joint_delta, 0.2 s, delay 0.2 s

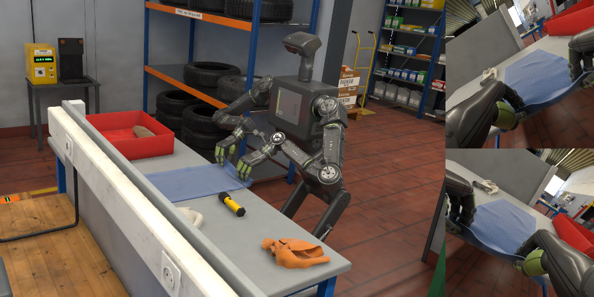R joints 32 41 -71 138 -5 -86 82, 377 -79 878, 25 17 -95, 97 -1 25, 2, tips 14 36 126, 20 54 127, 4 53 126, -13 47 122, -27 49 109. L joints 35 40 -73 137 -3 -87 82, 379 71 881, 23 -18 -96, -97 0 -24, 4, tips 15 -37 124, 21 -56 125, 4 -56 125, -12 -52 122, -28 -53 109. Torso joints 431. Base. Camera 1439 1481 1670, -52 -78 -36, -84 53 8

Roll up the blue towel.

R575474581441779455455498t503524491i500485494m501495497r500501500l500500500 L572476587436780465448496t501493498i500502499m500502499r500500500l500500500 B500500500
